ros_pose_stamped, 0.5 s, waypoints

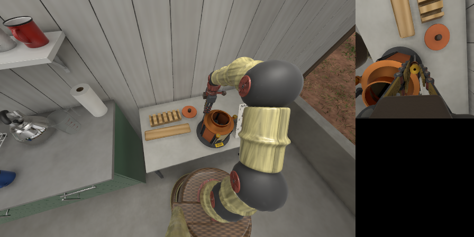R 587 -3 218, 0 -1 -100, 100 8 0, 27. Base. Camera 47 194 924, 54 1 -84, 3 -100 0
pose: {position: {x: 0.5873, y: -0.0032, z: 0.2184}, orientation: {x: 0.680, y: 0.733, z: -0.003, w: 0.001}}
gripper: {position: 0.0267}
base: {forward: 0.0000, left: 0.0000, turn_left: 0.000}

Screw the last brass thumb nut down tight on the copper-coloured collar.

pose: {position: {x: 0.5869, y: -0.0031, z: 0.2131}, orientation: {x: 0.680, y: 0.733, z: -0.003, w: 0.001}}
gripper: {position: 0.0182}
base: {forward: -0.0001, left: 0.0001, turn_left: 0.000}
